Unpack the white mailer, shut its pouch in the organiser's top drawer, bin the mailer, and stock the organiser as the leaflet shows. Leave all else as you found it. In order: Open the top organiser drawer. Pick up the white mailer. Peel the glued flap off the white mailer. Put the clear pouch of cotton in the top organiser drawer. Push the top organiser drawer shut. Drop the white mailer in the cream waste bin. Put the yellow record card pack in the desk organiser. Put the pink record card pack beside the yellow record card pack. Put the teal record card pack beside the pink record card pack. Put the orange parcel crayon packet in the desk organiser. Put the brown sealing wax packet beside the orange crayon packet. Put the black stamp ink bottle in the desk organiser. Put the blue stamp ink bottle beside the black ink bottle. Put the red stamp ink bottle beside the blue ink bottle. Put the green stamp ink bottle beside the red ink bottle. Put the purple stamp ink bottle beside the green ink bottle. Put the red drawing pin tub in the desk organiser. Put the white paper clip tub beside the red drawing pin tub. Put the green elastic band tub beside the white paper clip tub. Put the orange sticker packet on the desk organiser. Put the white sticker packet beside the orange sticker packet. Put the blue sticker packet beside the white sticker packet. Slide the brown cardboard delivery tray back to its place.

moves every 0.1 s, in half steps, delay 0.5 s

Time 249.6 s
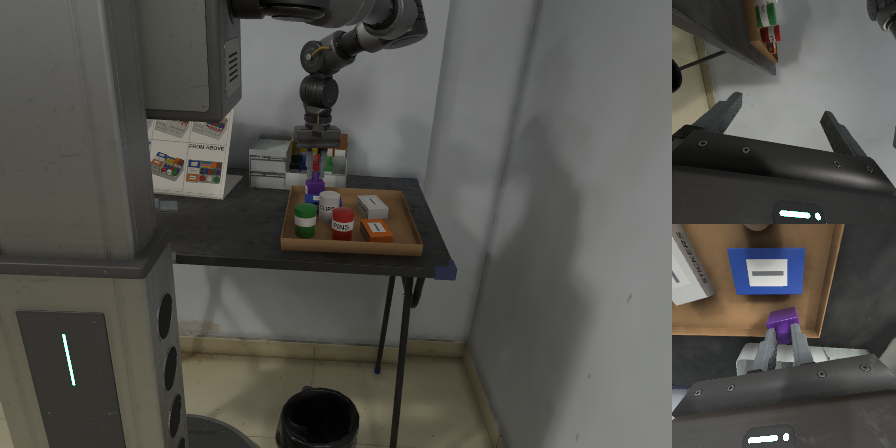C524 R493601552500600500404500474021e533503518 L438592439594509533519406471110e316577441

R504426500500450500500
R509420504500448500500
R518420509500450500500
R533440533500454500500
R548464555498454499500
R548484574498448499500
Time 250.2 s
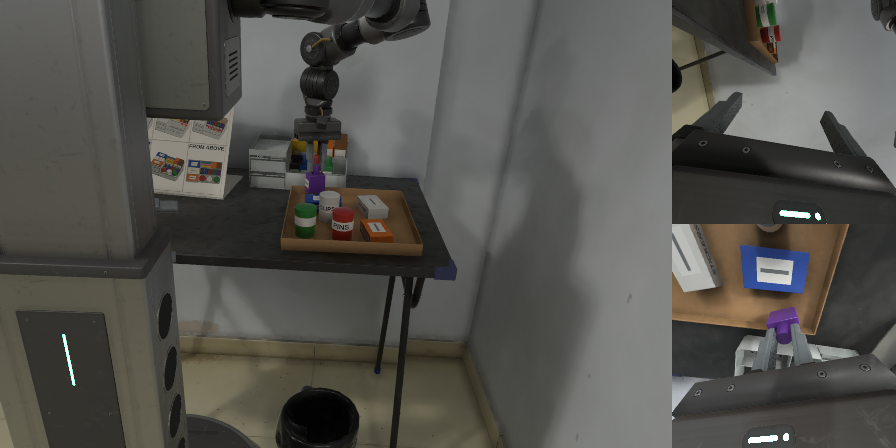C524 R493595552500600500408500460021e534497518 L438592439594509533519406471110e316576441

R537494583500440500500e459482523
R529498592500432500500
R527498598500430500500
R522498588503434499500
R518504571503444499500
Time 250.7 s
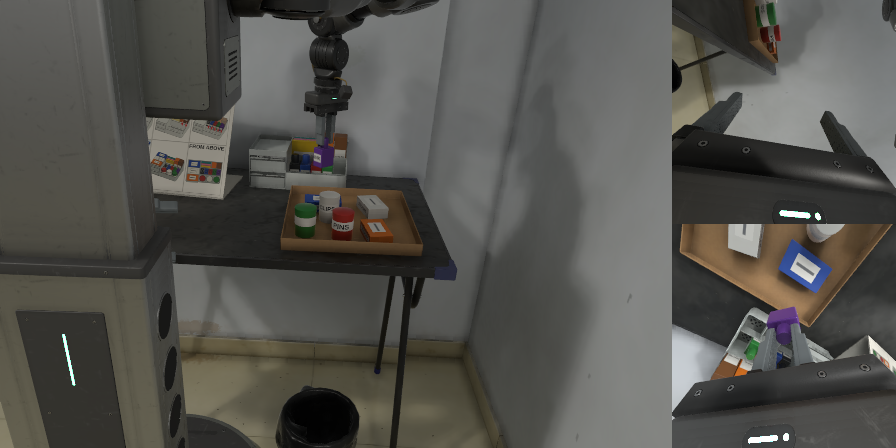C524 R499579558500600500432500426021e536486516 L438592439594509533519406471110e316576441

R515510555501464498500
R511512545
R506510528501496498500
R503504514
hold
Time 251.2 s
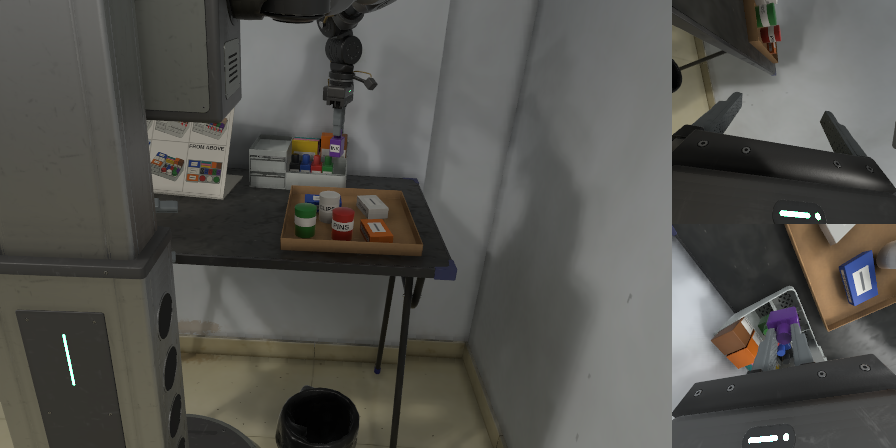C524 R507578580499600499480499402021e521485524 L438592439594509533519406471110e316577441

hold
hold
R498510499
R498522499
R502534501e483536504
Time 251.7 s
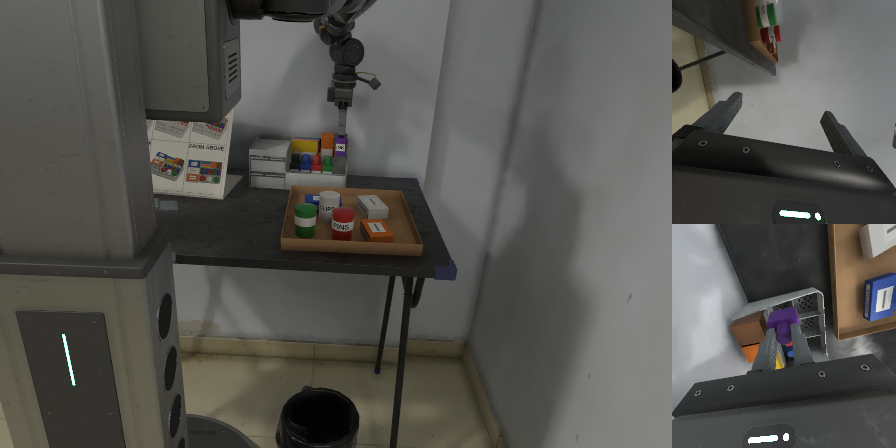C524 R509580589500600500496500400021e508491529 L437592439594509533519406471110e316577441

R504536505
R502538508
R502534508
R498534506
R501534503
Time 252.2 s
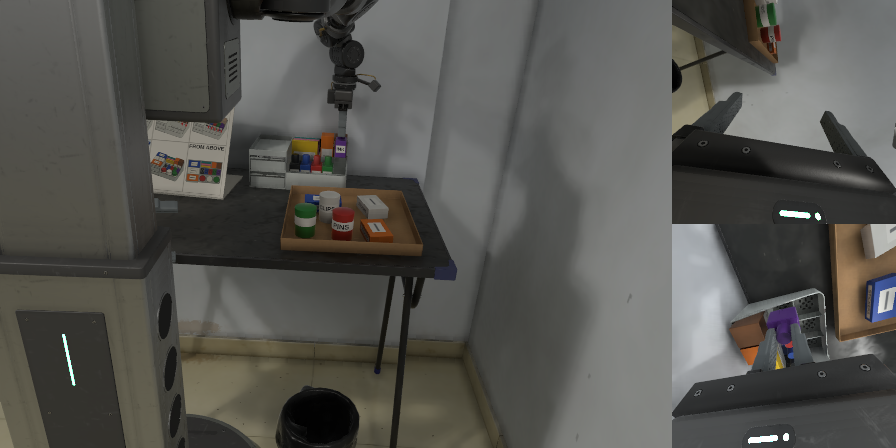C524 R509582589500600500496500400021e507492529 L438592439594509533519406471110e316577441

R498538499
R498538499
R498534499
R499530497
R501518498
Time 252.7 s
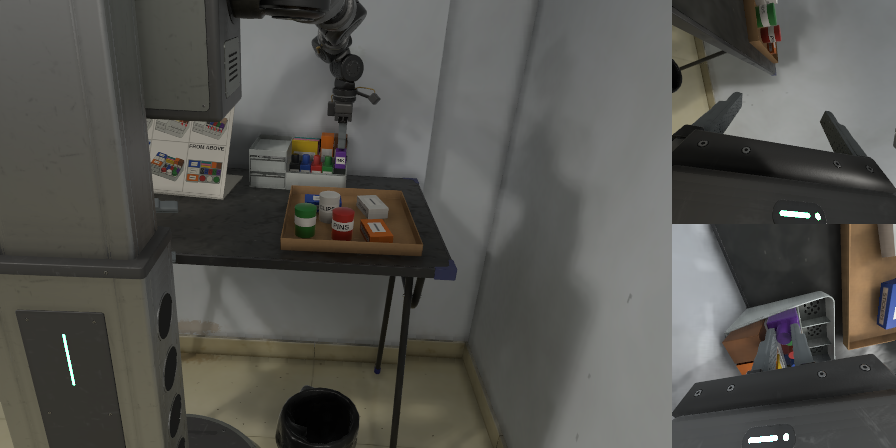C524 R510591591500600500496500400021e500503529 L438592439594509533519406471110e316577441

R499512497
R500504500
hold
hold
R500500500500500500506
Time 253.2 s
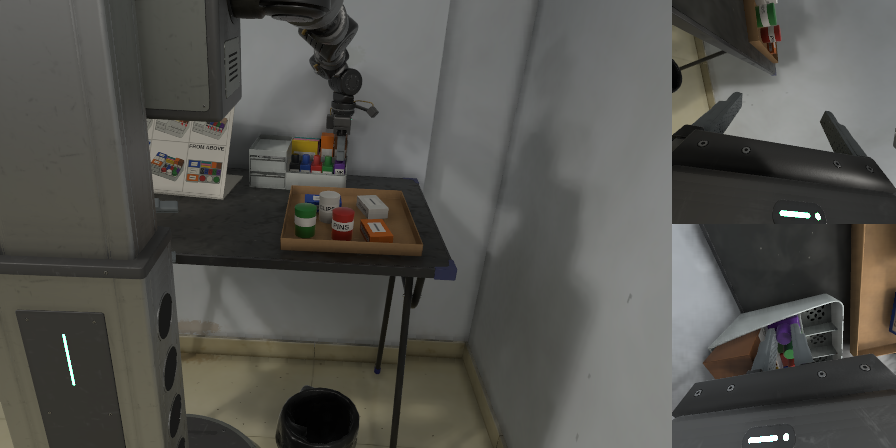C524 R510600590500600500496500400021e497511528 L438592439594509533519406471110e316577441

hold
hold
hold
R500494500
R500472500
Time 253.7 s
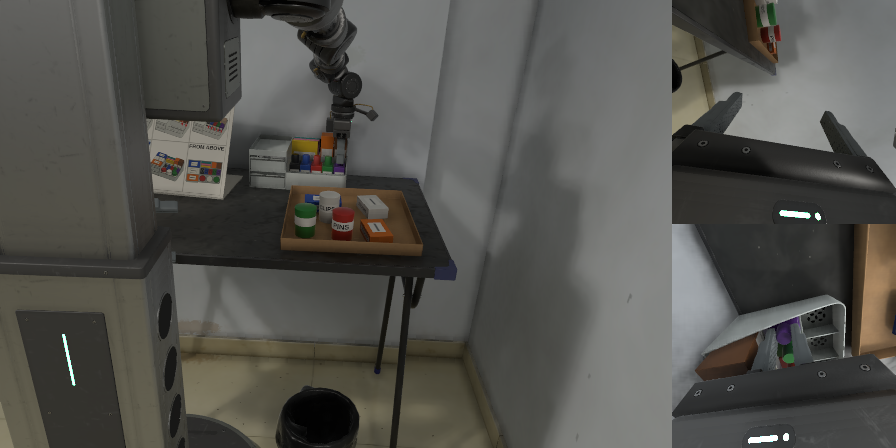C524 R510602590500600500496500400021e497512528 L438592439594509533519406471110e316577441

R502446497
R501420484499500502500
R500408467499500502505
R500412441499496502500
R501430417500492500510
R501462398500490500500
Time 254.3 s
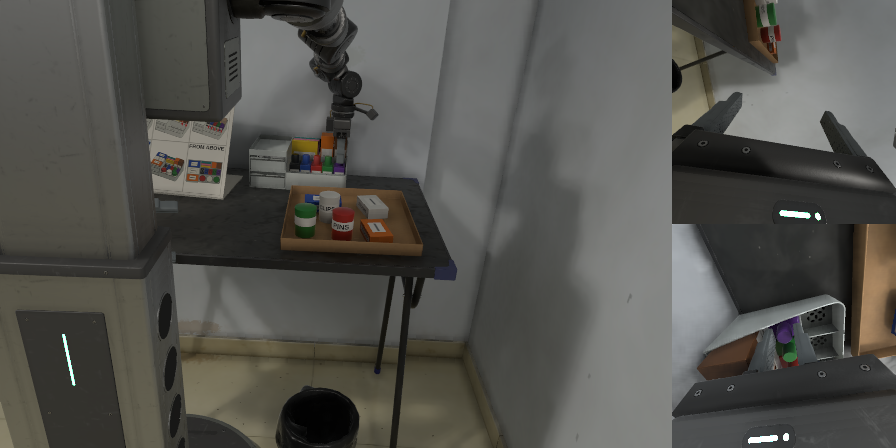C524 R510600590500600500496500400027e497511528 L438592439594509533519406471110e316577441

R501488388500490500504
R500508381497490501500
R502516380497490501504e582502443
R502520380497492501500e571506446
R500522379497492501505e564504449
